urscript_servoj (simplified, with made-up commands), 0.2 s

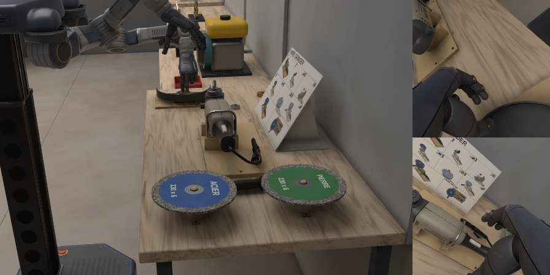R joints -61 92 52 104 -76 -98 -37, 479 -118 362, 0 0 -100, 100 0 0, 96, tips 15 -12 123, 21 106 124, 4 106 125, -13 107 122, -28 104 102. L joints 57 68 -72 65 88 -94 -85, 498 349 94, 0 19 -98, 1 98 19, 30, tips 15 -24 124, 23 -69 125, 6 -69 125, -10 -40 66, -22 -39 60. Torso joints 621. Base. Camera 417 -1705 738, 7 92 -39, 100 -9 -2
right: servoj([-1.0665, 1.6064, 0.9161, 1.8140, -1.3298, -1.7059, -0.6519])
right: rq_move(0)
right: set_thumb([0.015, -0.012, 0.123])
right: set_index([0.021, 0.106, 0.124])
right: set_middle([0.004, 0.106, 0.125])
right: set_ring([-0.013, 0.107, 0.122])
right: set_little([-0.028, 0.104, 0.102])
left: servoj([0.9957, 1.1845, -1.2571, 1.1357, 1.5369, -1.6380, -1.4875])
left: rq_move(176)
left: set_thumb([0.015, -0.024, 0.124])
left: set_index([0.023, -0.069, 0.125])
left: set_middle([0.006, -0.069, 0.125])
left: set_ring([-0.010, -0.040, 0.066])
left: set_little([-0.022, -0.039, 0.060])
set_torso([0.621])
set_base([0.000, 0.000, 0.0000])

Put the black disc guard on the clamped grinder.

left: servoj([0.9967, 1.1564, -1.2667, 1.1185, 1.5163, -1.6143, -1.5050])
left: rq_move(175)
left: set_thumb([0.015, -0.025, 0.124])
left: set_middle([0.007, -0.069, 0.125])
left: set_little([-0.021, -0.039, 0.060])
set_base([0.000, 0.000, 0.0002])
